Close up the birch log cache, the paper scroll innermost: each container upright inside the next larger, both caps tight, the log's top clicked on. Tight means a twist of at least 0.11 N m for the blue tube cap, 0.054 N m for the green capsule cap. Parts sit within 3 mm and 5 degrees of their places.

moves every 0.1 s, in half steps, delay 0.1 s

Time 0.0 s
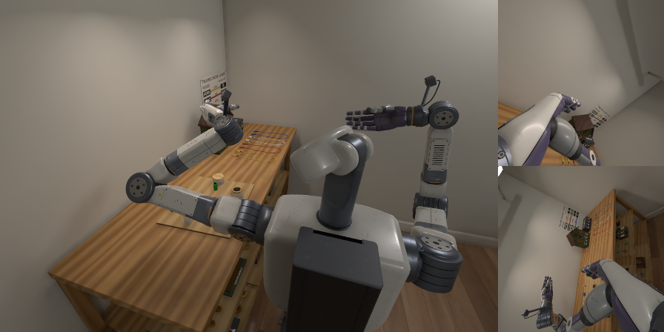C529 R589559444401493491489543589096t515488623i521606624m504606625r487607622l472604602e652633412 L473561479529501596595506471096t515512623i521394624m504394625r487393622l472396602e417608410

hold
R500498500 L500498500
R500490500e500490500 L500490500e500490500
R500478500e500478500 L500478500e500478500
R500466500e500466500 L500466500e501468502
R499458498e500458500 L500458500e499456498
R500448500e501448502 L500448500e500446496
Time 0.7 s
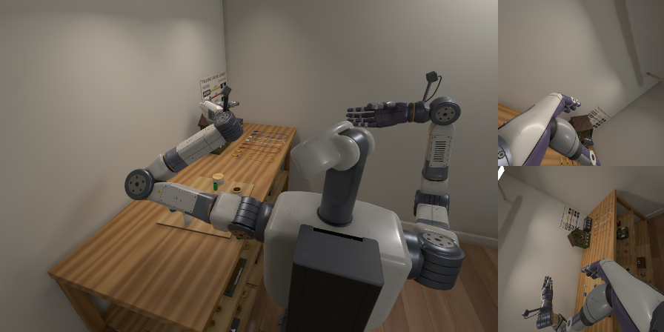C529 R589554444401492491489543589096t515488623i521606624m504606625r487607622l472604602e652627412 L473556479529501596595506471096t515512623i521394624m504394625r487393622l472396602e417601409

R500452500e501452502 L499450498e500448496
R500456500e500456500 L500456500e499456498
R500456500e500456500 L500456500e499454498
R500454500e500454500 L500454500e500454500
R500454500e500454500 L500454500e500454500
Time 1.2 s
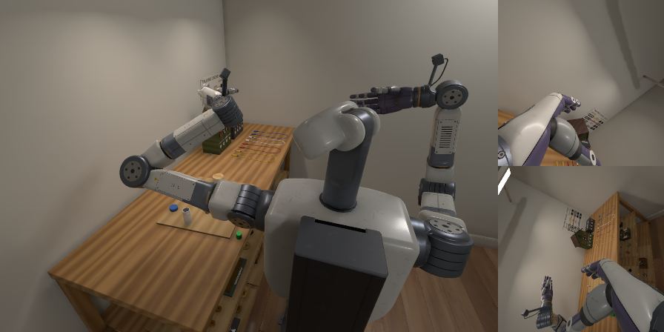C529 R589542444401493491489543589096t515488623i521606624m504606625r487607622l472604602e652615413 L473544479529501596596506471096t515512623i521394624m504394625r487393622l472396602e417589409

R500452500e500452500 L500452500e500454500
R500456500e500456500 L500456500e500456500
R500458500e500458500 L500460500e501458502
R500452500e500454500 L500454500e500452500
R500450500e500450500 L500450500e500450500
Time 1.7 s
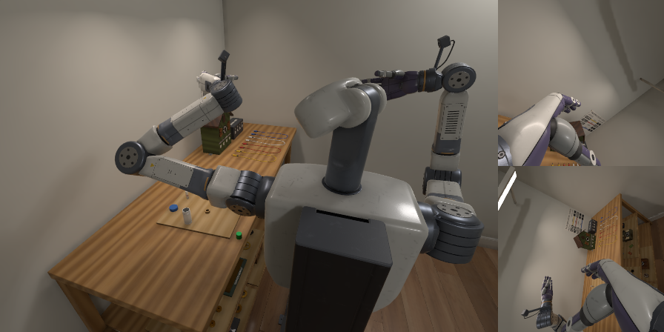C529 R589532444401493491489543589096t515488623i521606624m504606625r487607622l472604602e652606413 L473534479529501596596506471096t515512623i521394624m504394625r487393622l472396602e417580409

R500450500e500450500 L500450500e500450500
R500450500e500450500 L500450500e500450500
R500452500e500452500 L500452500e501452502
R500454500e500454500 L500452500e501454502
R500454500e500454500 L500454500e501454502
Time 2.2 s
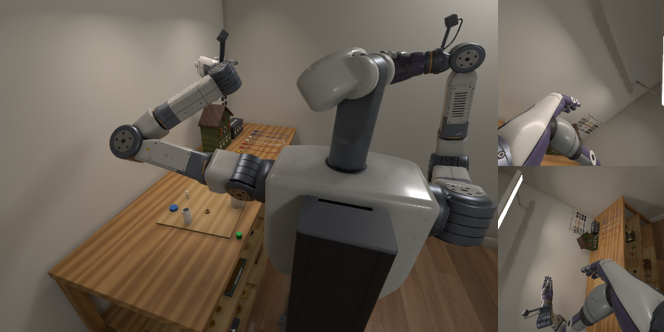C529 R589519444401493491489543589096t515488623i521606624m504606625r487607622l472604602e652592413 L473520479529501596596506471096t515512623i521394624m504394625r487393622l472396602e417566409

R500452500e500452500 L500454500e500452500
R500452500e500452500 L500452500e500452500
R500454500e500454500 L500454500e501454502
R500462500e501462497 L500462500e500464506
R500472500e501472497 L500472500e501474508
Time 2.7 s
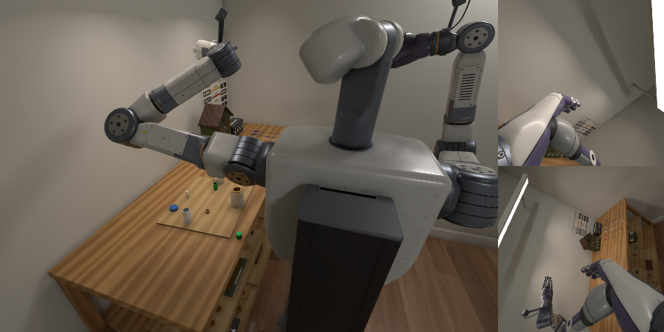C529 R589507444401493491489543589096t515488623i521606624m504606625r487607622l472604602e652580412 L473509479529501596596506471096t515512623i521394624m504394625r487393622l472396602e417555409

R500484500 L500484500e500488506
hold
hold
hold
B500500501
L500498500 B501500506
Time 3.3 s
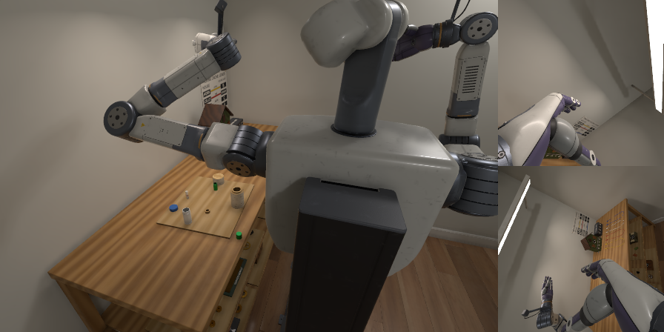C529 R589504444401493491489543589096t515488623i521606624m504606625r487607622l472604602e652578412 L473506479529501596595506471096t515512623i521394624m504394625r487393622l472396602e417553410

B503500514
B505500522
B507500529
B508500536
B510499544
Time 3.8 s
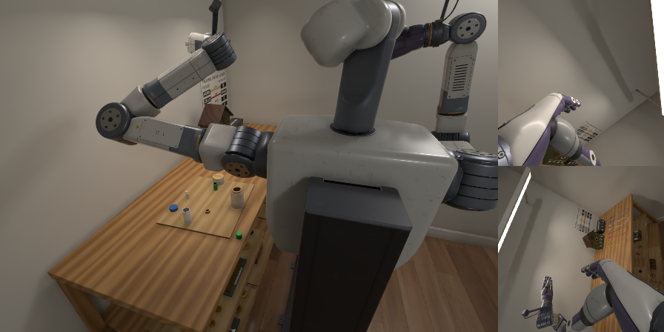C529 R583504449402492484483543588096t515488623i521606624m504606625r487607622l472604602e647578424 L464506475522501597597506478096t515512623i521394624m504394625r487393622l472396602e413553401

B511499551
B514499558
B515498563
B517496568
B518495572
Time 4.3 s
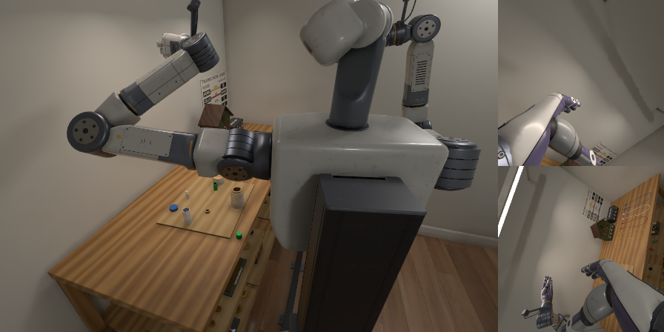C529 R564504461407493465465543583096t515488623i521606624m504606625r487607622l472604602e631578451 L442506463502501600600506498096t515512623i521394624m504394625r487393622l472396602e407553379

B519494576
B520493580
B520492584
R498500501 B520490586
B520488586
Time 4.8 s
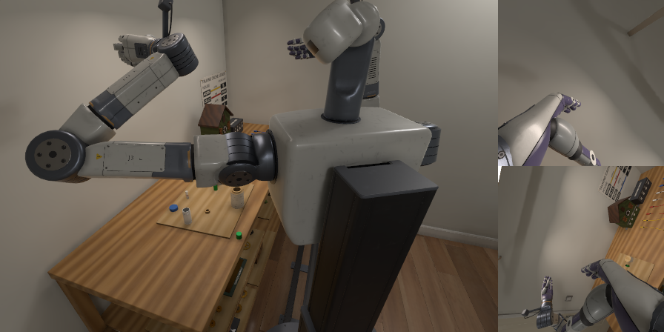C529 R536504471421493439443543570096t515488623i521606624m504606625r487607622l472604602e604578482 L420506439474501596596506526096t515512623i521394624m504394625r487393622l472396602e410553347

B520486586
B519485587
B518485586
B517484584
B515483583
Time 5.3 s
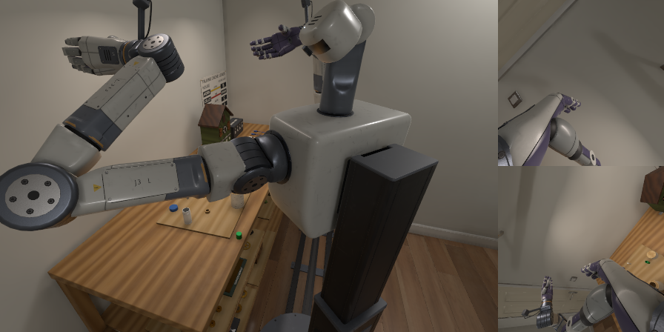C529 R509504474443492418424543548096t515488623i521606624m504606625r487607622l472604602e569578504 L407506407445501584583506555096t515512623i521394624m504394625r487393622l472396602e427553317

B513484579
B511484575
B509484571
B508485567
B507487562
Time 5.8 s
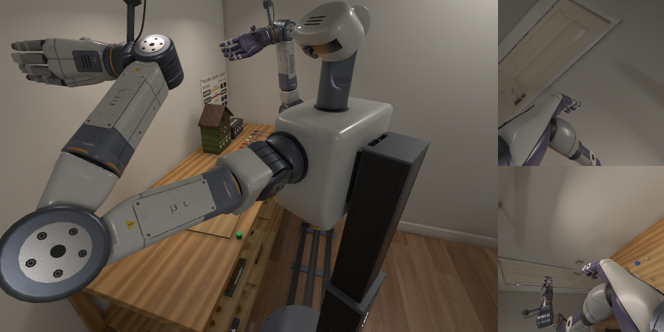C529 R487504467468493406414543526096t515488623i521606624m504606625r487607622l472604602e539578513 L408506375424501565565506576096t515512623i521394624m504394625r487393622l472396602e451553294

B505488556
B504489549
B503491542
B502493534
B501494527
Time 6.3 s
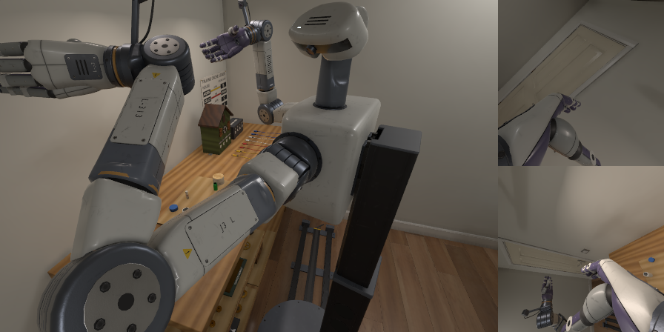C529 R475504459486493401410543510096t515488623i521606624m504606625r487607622l472604602e519578513 L415506354414501550550506586096t515512623i521394624m504394625r487393622l472396602e471553283

B501496519
B501498512
hold
hold
hold
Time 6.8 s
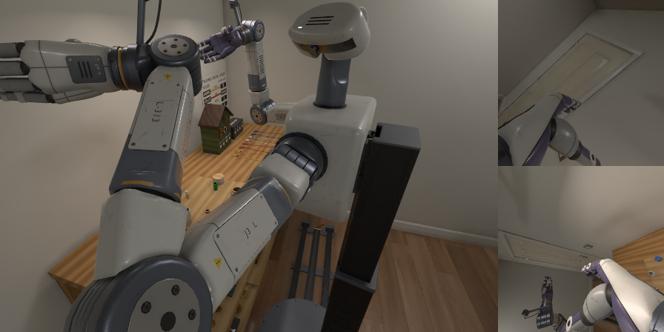C529 R473504456491493401410543505096t515488623i521606624m504606625r487607622l472604602e515578513 L417506348411501546546506589096t515512623i521394624m504394625r487393622l472396602e475553281

hold
hold
hold
hold
Rr500497501
Ri501500500m501500500r500476499l501488505
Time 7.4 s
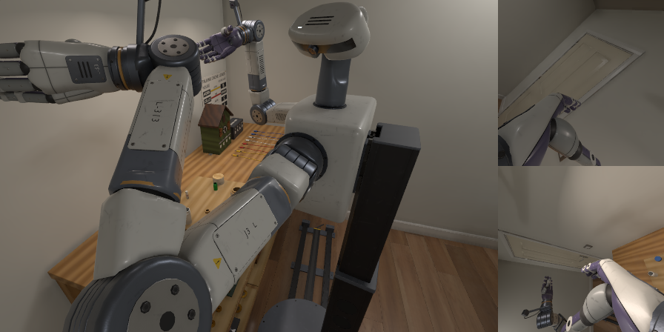C529 R473504456491493401410543505096t515488623i521606624m504606625r487606622l472604602e515578513 L417506348411501546546506589096t515512623i521394624m504394625r487393622l472396602e475553281

Ri502500500m502500500r501442481l504457504
Ri502500500r502441455l507438480
Rr502463451l505451456
Rr501490468l503479457
Rr501499489l500499476
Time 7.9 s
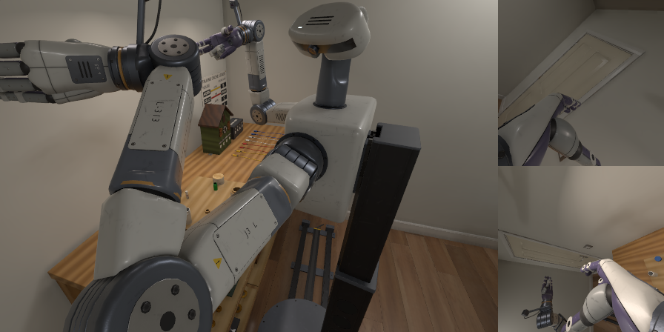C529 R473504456491493401410543505096t515488623i523606624m506606625r489540572l478538568e515578513 L417506348411501546546506589096t515512623i521394624m504394625r487393622l472396602e475553281

Rl501500495
Rr501500498l501500498
Rr500501496l500500498 Li499500500m500510500r500504501
Rl500500499 Li497500500m500534493r500524499l501512505
Rr500500498l500501499 Li495500500m501555471r501557481l505543504
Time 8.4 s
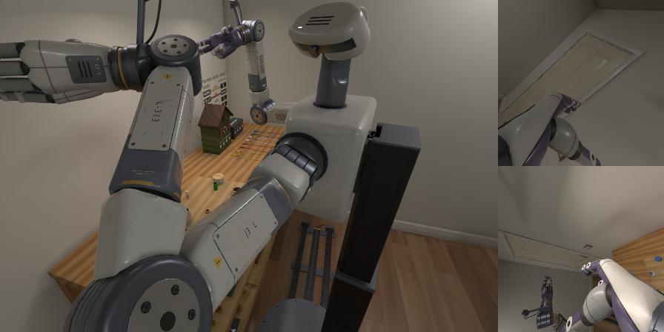C529 R473504456491493401410543505096t515488623i523606624m506606625r490540567l479538560e515578513 L417506348411501546546506589096t515512623i520394624m504408624r487402623l472399604e475553281

Li495500500m502548457r502559455l507562480
Lm502526462r502537451l505549456
Lm501507480l503521459
Lm500502493
Lm500500495r501500498l500499492
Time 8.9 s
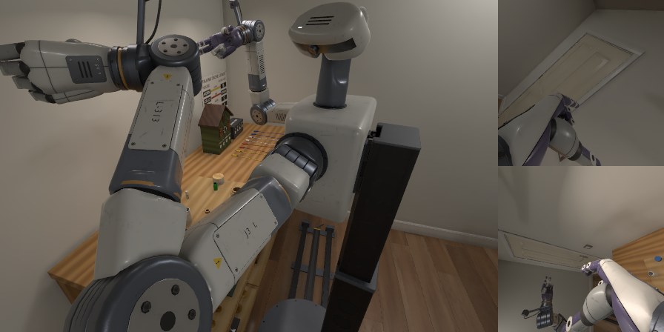C529 R473504456491493401410543505096t515488623i523606624m506606625r490540566l479539560e515578513 L417506348411501546546506589072t515512623i515395624m506456578r489461571l479462564e475553281

Lr501500498
Ll500499497
Lr500499496
hold
Lr500500498
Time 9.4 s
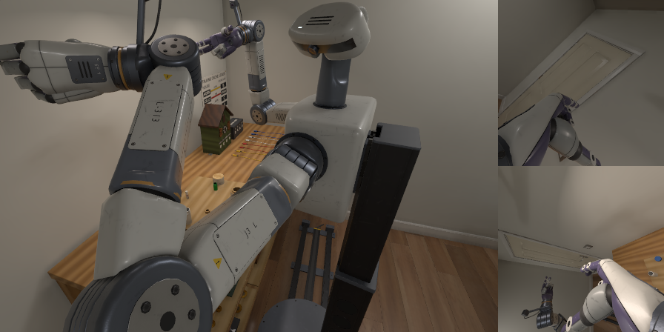C529 R473504456491493401410543505096t515488623i523606624m506606625r490540566l479539560e515578513 L417506348411501546546506589072t515512623i515395624m506456574r490460566l479461560e475553281

hold
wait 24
R502534493510482503500t500502501i500497501m500498500 L473520497497504491500t500498501i500504501
R501570485521464505500t500512501i500485501m500488500 L445544497494508479500t500488502i500517502
R497604475531448508500t500511501 L416572499490514467500t500488501i500517501
R495618470535440513500t500513501i501489500m500488500 L401590503489520464500t500487500i500513500
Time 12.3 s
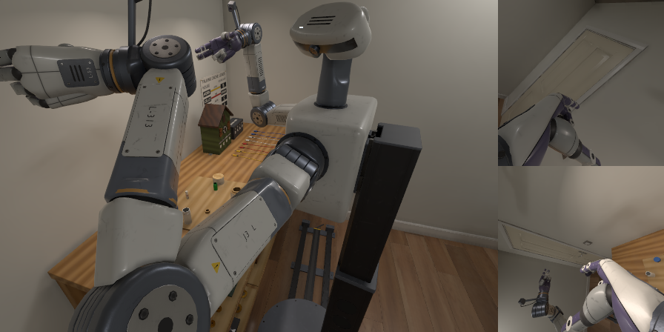C529 R474513454506501400409541495087t515495624i523595626m506599625r490540566l479539560e514584510 L411511348413510549549504587061t515507624i515406626m506456574r490460566l479461560e473559282

R500628466537436518500t500512500i501490500m500488500e505538490 L397606510486526462500i500511500
R504628464535434521500t500512500i500489500m500488500e518522508 L404612516487528464500i500513500
R509630467534434524500t500511500i500489500m500488500e517510513 L414616527488530466500t500496498i500512500
R509628467531434527500t500511500i500488500m500488500e513502512 L424616537489532470500t500489500i500512500
R508630463529434532500t500510500i500493500m501488500e510498511 L430622547490534474500t500487500i500505500
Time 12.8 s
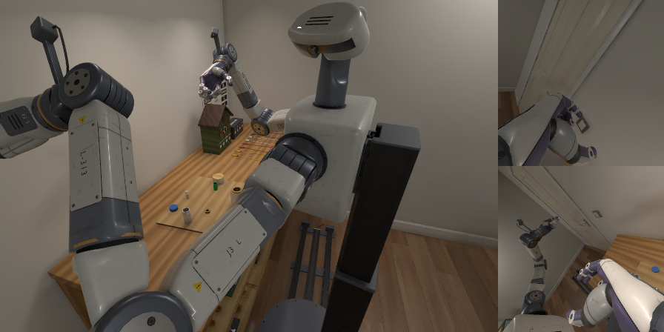C529 R476545446553533422416534457051t515513625i524578626m506580625r490540566l479539560e517590510 L389539353434540564568495574038t515494624i515425625m506456574r490460566l479461560e469572285

R508630463525434533500t500509500i500494500m501495500e505494507 L435626554491536476500t500488500i500505500
R510628462519434535500t500503500i500497500m500496500e500494500 L443626559491536480500t500490500e483506511
R511630462516434539500t500503500e493504492 L451624565491538482500t500498500i500505499e468546533
R514630463513434542500t500506499i500495499m500495499r500500499e491508488 L463622578494540485500t501484497i502519495m500500498r500499498l500500498
R512630464511436541500t500501500i500499500m500499500r499500500e489516481 L470620586495538487500t500496500i499500500m500501500r500499500l501500500
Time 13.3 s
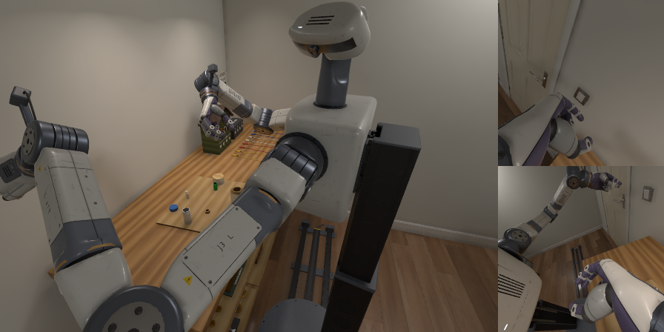C529 R480579439570563468443523421033t515522625i524570626m506571625r490540566l479539560e516590509 L376570367465555576585485550019t515479624i515434625m506456574r490460566l479461560e464579290

R515630465507436542500t500501500e492516484 L478620591496538489500t499500500i500496501m500500501
R517632464503436542500t500499500i500502500e494528479 L486616595497538491500t499504501i499490502m500500501r500500501l500500501
R520632467498434541500 L494612598498538494500
R520632467494434541500 L501608602499536496500
R519630470489434540500 L511606605499536498500
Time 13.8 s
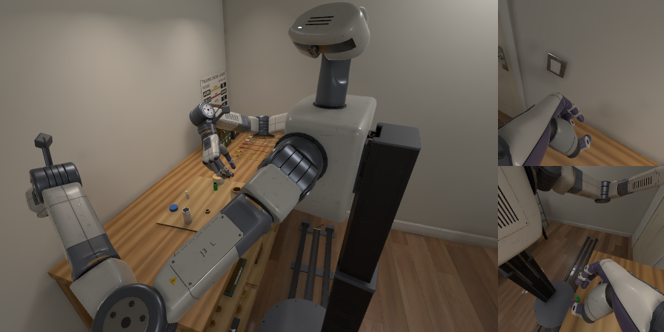C529 R483612432552586505487514402030t515524624i524570625m506570625r490540566l479539560e515599503 L373599391496559581596479521016t515475624i515433625m506456574r490460566l479461560e456596305

R519632470485434540500 L517604609499534498500
R518634474482434539500 L524598612500534500500
R517632477479436535500 L531592612501534502500
R518632479476436532500 L540590615501534504500
R515626482474440529500 L544586614500532506500
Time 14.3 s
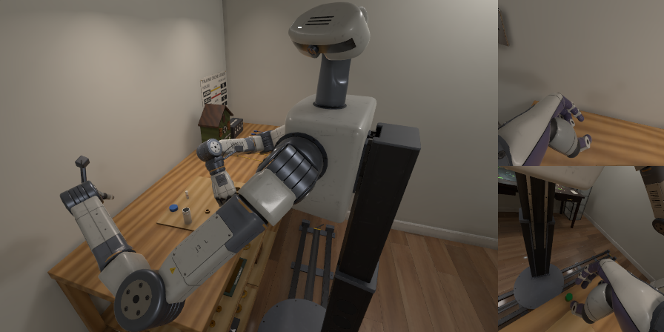C529 R486646425516598511539504408030t515524624i524570625m506570625r490540566l479539560e521614497 L379624418520559578597479491016t515475624i515432625m506456574r490460566l479461560e453609324

R510608488479452523500 L551582615501532508500
R506582493485468516500 L556576616503532508500
R504546499490482508500 L562572616503532509500
R502518499 L568568616502530510500
R498502501 L574566613502530512500e509524578
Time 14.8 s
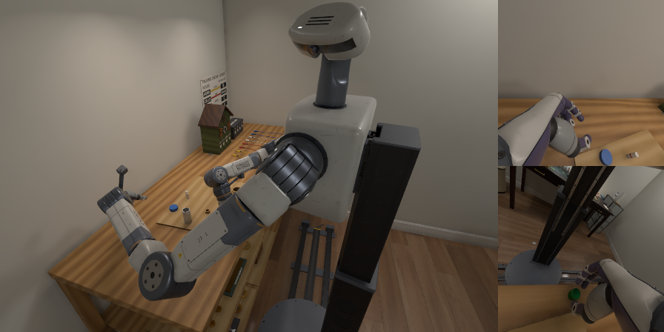C529 R487667423500600500565500424030t515524624i524570625m506570625r490540566l479539560e526620494 L393643446537560571592486464016t515475624i515432625m506456574r490460566l479461560e454619344

L578562614502530512500
L581556611503528514500
L584548606503528514500
L576540589503524514500
L559530568502518512500
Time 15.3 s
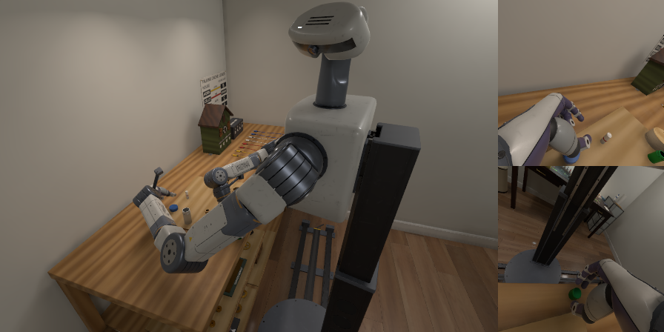C529 R487667423500600500565500424030t515524624i524570625m506570625r490540566l479539560e526620494 L414658473547563562581496442016t515475624i515432625m506456574r490460566l479461560e459624363

L535518538502510506500
L514506514
hold
hold
hold
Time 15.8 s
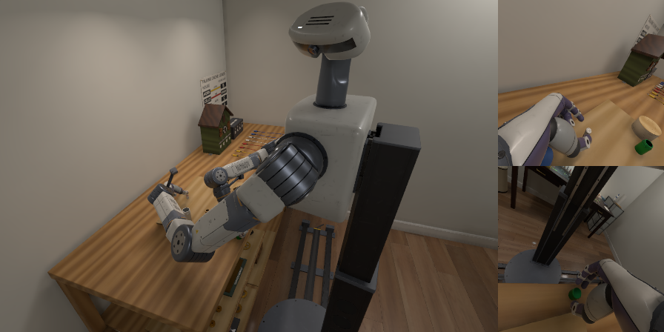C529 R487667422500600500565500424030t515524624i524570625m506570625r490540566l479539560e526620494 L420661480549564559577500437016t515475624i515432625m506457574r490460566l479461560e460624367

R501510497501500502500 L506508504
R502518495 L511516507
R502522495 L515518507
R501516497 L513512506
R500510500 L508508504
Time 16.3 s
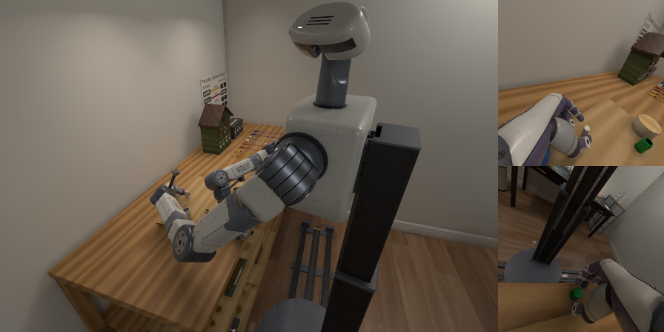C529 R487670422499600500565500424030t515524624i524570625m506570625r490540566l479539560e526621494 L422663481549564559577500437016t515475624i515432625m506457574r490460566l479461560e462625368

hold
hold
hold
Rt500506500i500495500m500494500 Lt500496500i500504500
Rt500502500i500497500m500499500
Rt500506499m500497499r500501499l500500499 Lt500496500i500504500
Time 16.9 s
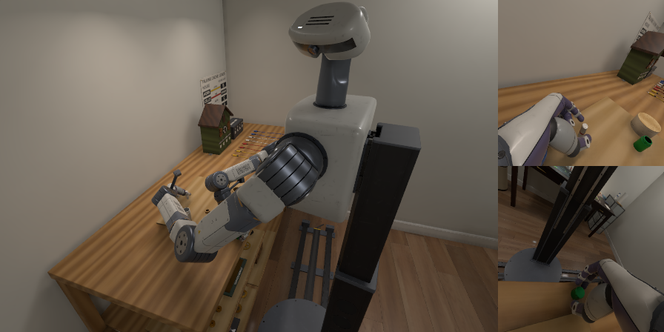C529 R487671422499600500565500424024t515528624i524567625m506567625r490540566l479539560e527621493 L423664481549564559577500437012t515472624i515435625m506457574r490460566l479461560e462626368

Rt500504500i500495500m500495500r501500500l501500500 Lt500497500i500504500
Rm500495500 Lt500497500i500504500
Ri500495500m500495500 Lt500497500i500504500
Rt500499500m500499500 Lt500497500i500504500
Rt500504499m500498499r500500499 Lt500497500i501504500
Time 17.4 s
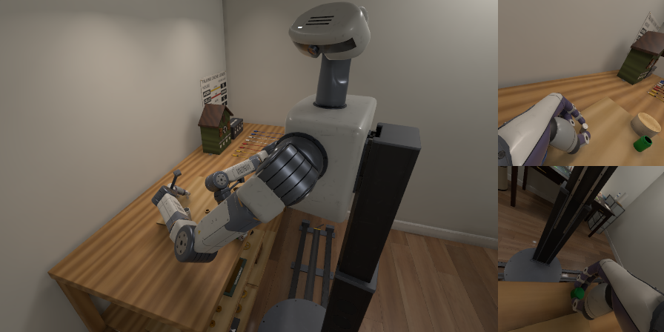C529 R487671422499600500565500424017t515530625i524562626m506563626r491540566l479539560e527621493 L423664481549564559577500437005t515468624i516441625m506457574r490460566l479461560e462626368

Rt501509497i499497499m500496498r500500497l500500498 Lt500497500
Rt501512497i499496499m500495498 Lt500499500
Ri499496498r500500497l500500497 Lt500495499i500506498m500500498r500500498l500500498
Ri499495498m500494498r500500497 Lt501491497i501510496m500500497r500500497l501500497
R500494500l501500498 Lt501490497m500500497
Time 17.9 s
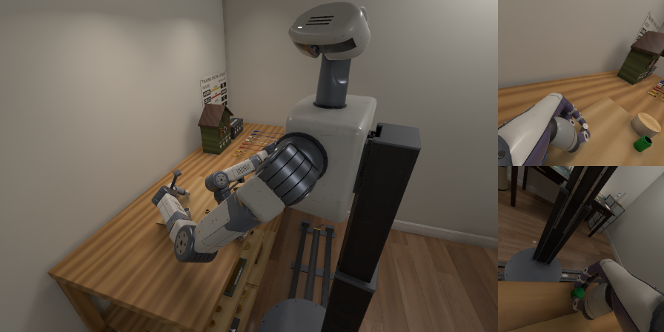C529 R487671422499600500565500424015t516532624i524562625m506562625r491540562l479539556e527621494 L423664481549564559577500437001t515466624i516444625m506457573r490460564l479461558e462626368

R500464500500502500500r499500497l501501498e492484512 Lt501489497i502510497m500500497r500500497l501499497
R500428504500504500500l500501498 Lm500500497r500500497
R494398519500506500500r500500497l500500498 Lm500500497l500500498
R489386540500506500500r500501497l500500498 L501494502m500500497r499500497l500500498
R481392569500508500500 L503468503501502502500
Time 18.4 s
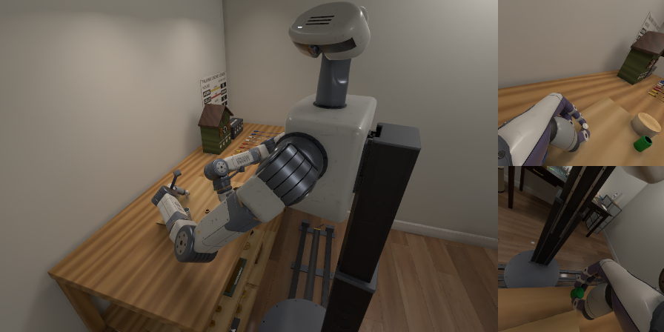C529 R486653425499600500563501422015t516532624i524561625m507562625r490540558l479540553e524614499 L423664481549564559577500437001t515466624i517444625m506456568r490460560l479460555e462626368

R474412593499508498500 L509440507501506502500m500500497r500499497l500499498
R468440614501508497500r500501499l500501499 L534424524500516500500
R466466628502508499500 L564424540500524500500m500500497r500499498l500499498
R466492632500508500500 L588438555500528500500e488482532
R466510632500510500500t500510497r499501499l500501499 L597454560500528500500
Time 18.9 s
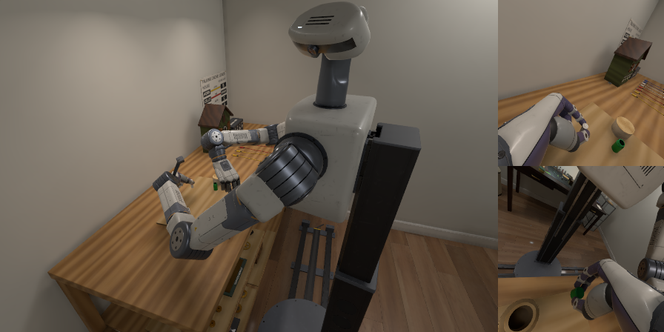C529 R479639453499600500557500418015t516532624i524561625m507562625r490541557l478541552e529604512 L434648488556564552568501427001t515466624i517444625m506456564r490459557l478459552e459622370

R464530628500510500500 L602478563499530498500m500499499r500499499
R466544621502508499500 L597500560499528498500
R472552598502506499500 L569530543499522498500
R482550573502504499500 L536548523500514500500
R490534538 L511540507
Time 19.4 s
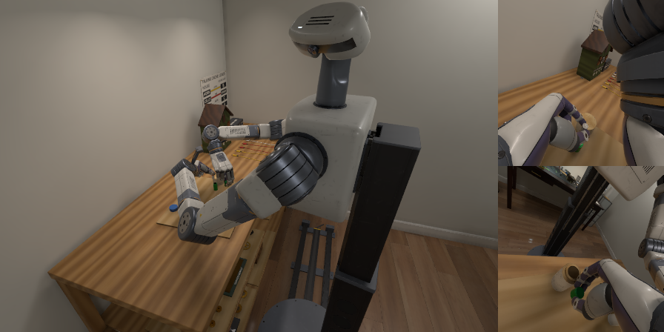C529 R472649479500600500551500414015t515532624i524561625m507562625r490542556l478542551e534603516 L453650499566564539552500414001t515465624i517444625m506455563r490458556l478459551e463622382

R496514512
hold
hold
R500500500
L500504500498500501500
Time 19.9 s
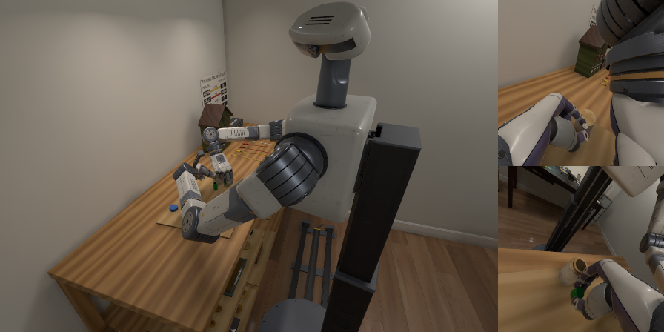C529 R472651481500600500551500414015t515532624i524561625m507562625r490542556l478542551e534603516 L454652499566564539551500414001t515465624i517444625m506455563r490458556l478459551e463622382

L500508500496500501500
L499508498496500501500
L500506500
L500506500
L500508500
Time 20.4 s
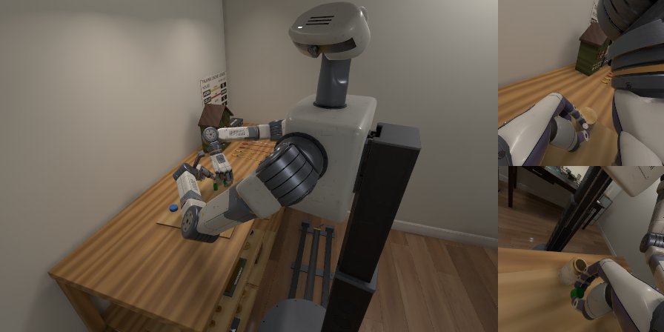C529 R471651481500600500551500414015t515532624i524561625m507562625r490542556l478542551e534603516 L454654499565565538551499414001t515465624i517444625m506455563r490458556l478459551e464622383

L502514499
L502522499
L500530500
L498528501t502490497r499499499
L500522500
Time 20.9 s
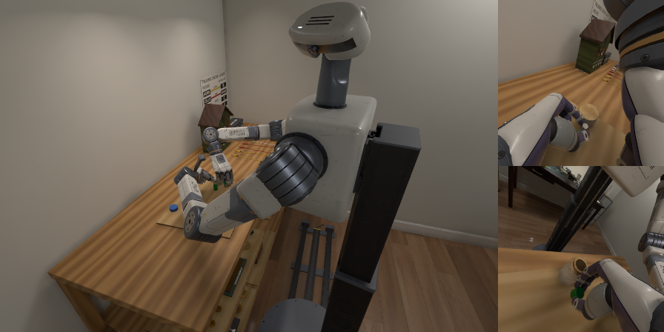C529 R471651481500600500551500414015t515532624i524561625m507562625r490542556l478542551e534603516 L454659499566565538551499414001t515465624i517444625m506455563r490458556l478459551e465623384

L500516500
L500510500
hold
L500502500
hold
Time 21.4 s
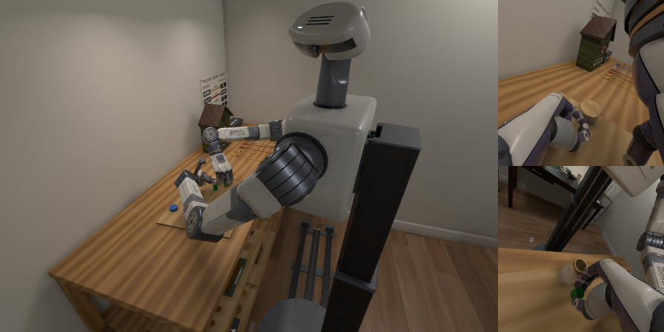C529 R471651481500600500551500414015t515532624i524561625m507562625r490542556l478542551e534603516 L454661499566565538551499414001t516466624i517444625m506455563r490457556l478459551e466623384

hold
R483498517500484500500t501518494i499492498m499491496r500501501e473478497 Lt501495498i500505498
R465496538500464500500t502528489i498487496m499486494e443452491 Lt499500500i500501500
R445490559500444500500t503529488i498487495m499486493r500501500e415426478 Lt500502500i500498500
R438490568500432500500t503529488i498486495m499485493e403418461 L497504499499498498500t500504500i500496500
R436494569500430500500e406432443 L495516493504488494500t500510500i499488500m500500502r500501502l500501502
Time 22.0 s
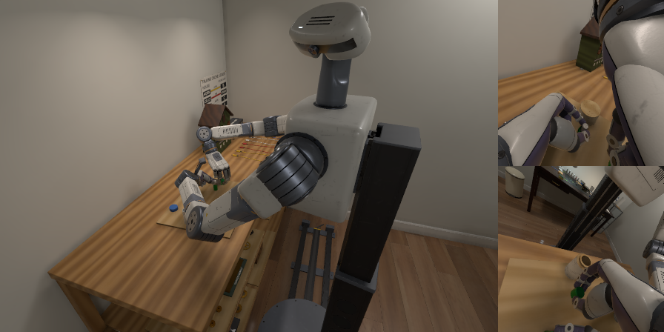C529 R464650489500600500572500431013t515533624i524561625m506562625r490543556l478542551e519591512 L454661499565565538551499414004t516468624i516442626m506455563r490457556l478459551e466623384

R446506561500436500500i497486495e415460431 L494530489509476490500t500510500i499487500m500500504r501503503l500501504
R465526538502454499500 L499536492511474490500t499506500i499491500m500501504r500502506l500501503
R484538519502470499500 L506532500510480492500m500501508r500501504l501502503
R496532506 L508522505507488495500m500501507l501502503
Rt502524490i498489496m501486494 Lr500500502l501501503
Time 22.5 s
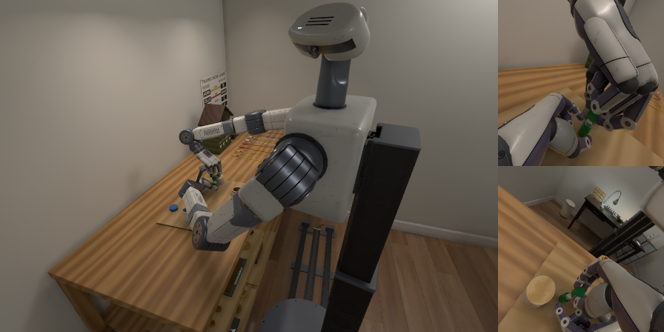C529 R455654500501600499594499466012t516534624i524560625m505562625r490543556l478542551e506587499 L453668498563558552564500423019t515477624i515429626m507457570r490460561l478461556e472630380

R501504502t501519493i498492497m501488495 Li500501500r500500502
R500502500 Lm500500501r500500502l501500502
Rt501519493m500488495 L499500498r500500502
Lr500500502l500500501
Lt500489500i500511500r500500502
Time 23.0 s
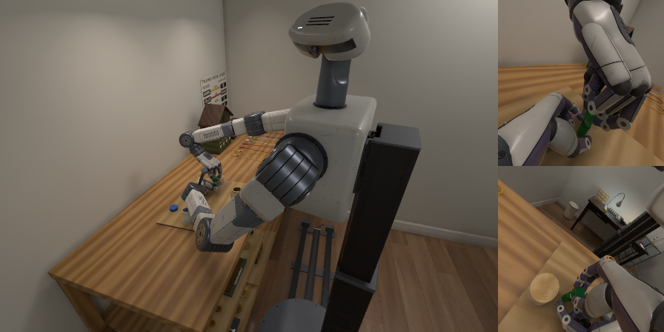C529 R455655500500600500594500466013t515534624i525560625m506562626r490543556l478542551e506587499 L454669499562557554565500424019t515477624i515430626m507457574r490460565l479462559e473630380

Lt500496499i500505499r500500501l500499500
Lt501489498i501512497m500500498r500500498l500499498
Lt502483495i503517494m500500497r500500497l501500497
R500500500500498500500 Lt501487497i502512497m500500497r500500497l501500497
Lt501491498i501507498m500500497r500500497
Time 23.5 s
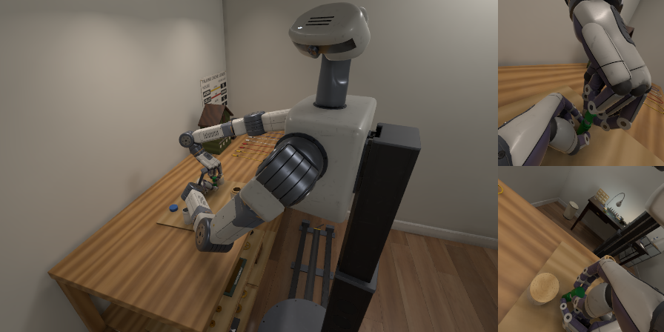C529 R455655500500600500594500466013t515534624i524560625m505562626r490543556l478542551e506587499 L454669499562557554565500424006t515469624i516439624m507457572r490460563l479461557e473630380

Lt500494499i500506499m500500497r500500497l501499498
Lm500500497r500500497l500499498
Lm500500497r500500497l500500498
Lt501493498m500500497r500499497l500500498
hold
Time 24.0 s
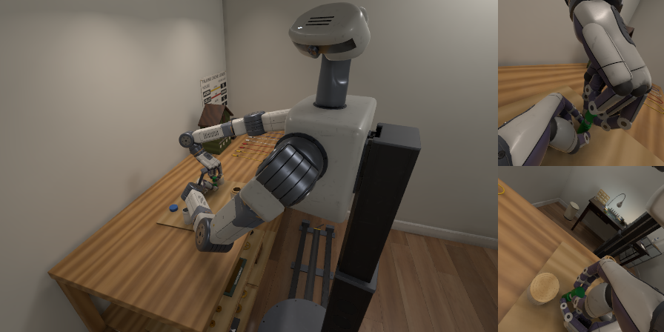C529 R455655500500600500594500467013t515534624i524560625m505562626r490543556l478542551e506587499 L454669499562557554565500424007t515469624i515439625m507456567r490460559l479460554e473630380

Li501506498m500500497l500499498
hold
Lm500499498r500499499l500499499
R500506500
R498512501501500502500
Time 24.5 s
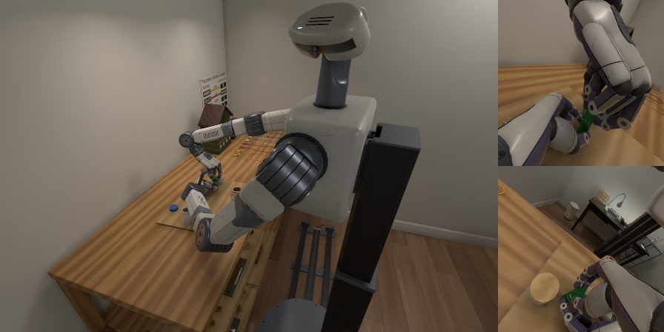C529 R455656500500600500594500467013t515534624i524560625m505562626r490543556l478542551e506587499 L454669499562557554565500424007t515469624i515438625m507456563r490458557l478459551e473630380

R500514500 Lr499499499l500499500
R500510500
R500510500
R500510500
R500510500
